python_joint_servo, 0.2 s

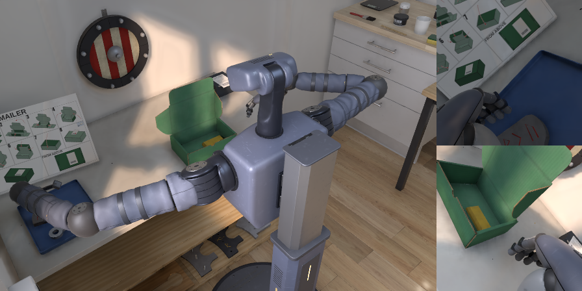R joints 65 89 -68 130 77 -51 17, 432 -303 139, 1 1 -100, 89 46 1, 90, tips 15 -6 124, 21 99 125, 4 99 125, -13 100 122, -28 100 105. L joints 66 71 -74 54 112 -49 -41, 570 606 50, 0 -1 -100, -98 21 0, 75, tips 14 -2 124, 21 -92 125, 4 -92 125, -13 -92 122, -27 -90 109. Torso joints 630. Base. Camera -621 634 1143, 64 -43 -64, -58 -81 -3
right.servo_j([1.132, 1.548, -1.191, 2.261, 1.352, -0.894, 0.294])
right.gripper.move(0.090)
right.move_thumb(0.015, -0.006, 0.124)
right.move_index(0.021, 0.099, 0.125)
right.move_middle(0.004, 0.099, 0.125)
right.move_ring(-0.013, 0.100, 0.122)
right.move_little(-0.028, 0.100, 0.105)
left.servo_j([1.146, 1.240, -1.298, 0.944, 1.952, -0.852, -0.708])
left.gripper.move(0.075)
left.move_thumb(0.014, -0.002, 0.124)
left.move_index(0.021, -0.092, 0.125)
left.move_middle(0.004, -0.092, 0.125)
left.move_ring(-0.013, -0.092, 0.122)
left.move_little(-0.027, -0.090, 0.109)
torso.move(0.630)
base.move(0.000, 0.000, 0.000)

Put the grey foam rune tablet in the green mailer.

right.servo_j([1.132, 1.546, -1.191, 2.259, 1.352, -0.895, 0.294])
left.servo_j([1.103, 1.218, -1.288, 0.917, 1.975, -0.819, -0.739])
left.gripper.move(0.076)
left.move_thumb(0.015, -0.001, 0.124)
left.move_little(-0.028, -0.093, 0.107)
